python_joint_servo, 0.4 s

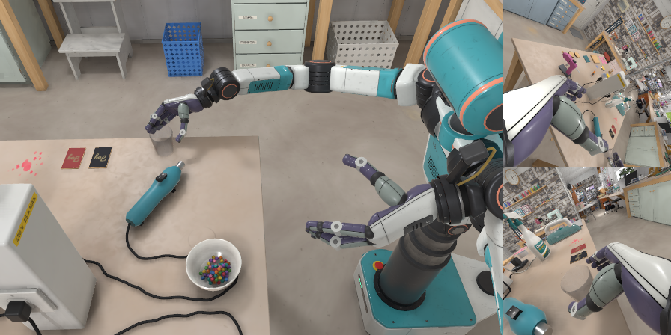R joints 80 37 -56 70 64 -35 75, 818 -160 917, 38 80 -47, 90 -44 0, 83, tips 15 -2 122, 21 96 121, 3 97 123, -12 97 120, -28 96 102. L joints 93 75 -20 127 78 -91 142, 470 300 1223, 75 -64 -17, -55 -74 40, 93, tips 15 10 122, 21 -103 119, 4 -105 123, -13 -106 119, -28 -101 98. Torso joints 230. Camera 597 637 1673, -2 -66 -75, -100 3 0
right.servo_j([1.395, 0.644, -0.981, 1.222, 1.116, -0.612, 1.316])
right.gripper.move(0.083)
right.move_thumb(0.015, -0.002, 0.122)
right.move_index(0.021, 0.096, 0.121)
right.move_middle(0.003, 0.097, 0.123)
right.move_ring(-0.012, 0.097, 0.120)
right.move_little(-0.028, 0.096, 0.102)
left.servo_j([1.615, 1.313, -0.352, 2.208, 1.363, -1.591, 2.486])
left.gripper.move(0.093)
left.move_thumb(0.015, 0.010, 0.122)
left.move_index(0.021, -0.103, 0.119)
left.move_middle(0.004, -0.105, 0.123)
left.move_ring(-0.013, -0.106, 0.119)
left.move_little(-0.028, -0.101, 0.098)
torso.move(0.230)

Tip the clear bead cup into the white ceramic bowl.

right.servo_j([1.449, 0.784, -0.958, 1.311, 1.255, -0.694, 1.255])
right.move_thumb(0.015, -0.002, 0.121)
right.move_middle(0.004, 0.096, 0.124)
right.move_little(-0.028, 0.096, 0.101)
left.servo_j([1.616, 1.312, -0.352, 2.207, 1.363, -1.592, 2.486])
